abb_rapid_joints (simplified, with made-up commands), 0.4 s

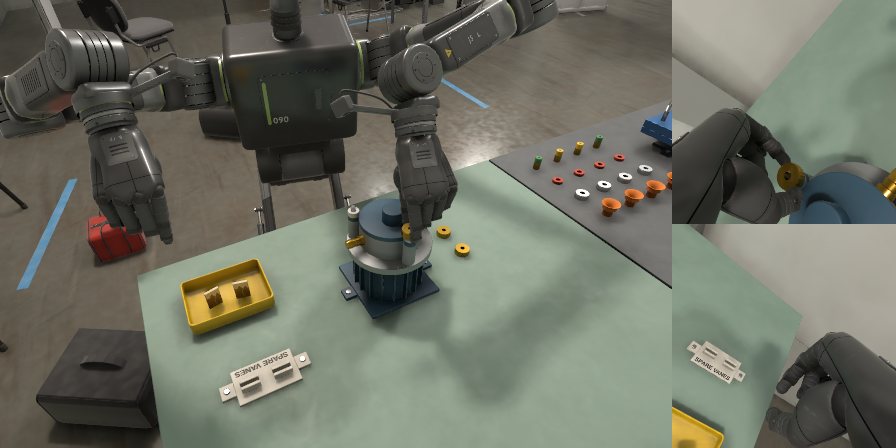R joints 118 50 -80 95 -95 81 -148, 564 -220 1049, 0 1 -100, 97 26 0, 7, tips 15 31 124, 15 63 125, 6 44 74, -10 40 66, -22 39 60. L joints 137 35 -115 103 84 -65 68, 559 127 978, 0 0 -100, -100 3 0, 12, tips 15 -28 124, 15 -66 125, 7 -44 64, -10 -41 57, -21 -40 52. Torso joints 177. Base. Camera 1037 -51 1417, -76 10 -65, 17 98 -5
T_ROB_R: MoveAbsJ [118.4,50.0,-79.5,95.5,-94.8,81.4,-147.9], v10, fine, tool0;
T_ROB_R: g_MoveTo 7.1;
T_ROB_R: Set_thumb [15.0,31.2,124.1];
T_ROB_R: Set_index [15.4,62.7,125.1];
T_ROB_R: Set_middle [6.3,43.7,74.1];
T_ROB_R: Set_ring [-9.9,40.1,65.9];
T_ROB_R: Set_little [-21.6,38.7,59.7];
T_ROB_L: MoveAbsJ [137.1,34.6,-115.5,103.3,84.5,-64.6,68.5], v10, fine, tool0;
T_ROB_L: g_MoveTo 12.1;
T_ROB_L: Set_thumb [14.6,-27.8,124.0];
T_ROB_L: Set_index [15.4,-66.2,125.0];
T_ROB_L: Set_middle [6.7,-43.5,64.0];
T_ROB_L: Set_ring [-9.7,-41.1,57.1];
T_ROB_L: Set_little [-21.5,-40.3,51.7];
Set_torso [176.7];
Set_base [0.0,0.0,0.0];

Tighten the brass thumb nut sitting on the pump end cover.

T_ROB_R: MoveAbsJ [118.7,50.0,-79.4,95.5,-94.7,81.7,-147.9], v10, fine, tool0;
T_ROB_R: g_MoveTo 7.3;
T_ROB_R: Set_thumb [14.4,31.4,124.6];
T_ROB_R: Set_index [15.4,62.7,124.6];
T_ROB_R: Set_middle [6.1,43.0,73.4];
T_ROB_R: Set_ring [-9.9,40.1,66.0];
T_ROB_R: Set_little [-21.3,38.8,59.8];
T_ROB_L: MoveAbsJ [125.2,43.1,-102.2,95.6,104.2,-56.9,7.1], v150, fine, tool0;
T_ROB_L: g_MoveTo 0.0;
T_ROB_L: Set_thumb [15.7,-38.1,121.5];
T_ROB_L: Set_index [17.0,-56.1,122.3];
T_ROB_L: Set_middle [6.7,-44.5,62.5];
T_ROB_L: Set_ring [-10.2,-41.7,56.6];
T_ROB_L: Set_little [-21.4,-41.2,51.0];
Set_torso [175.2];
Set_base [0.1,0.0,0.0];
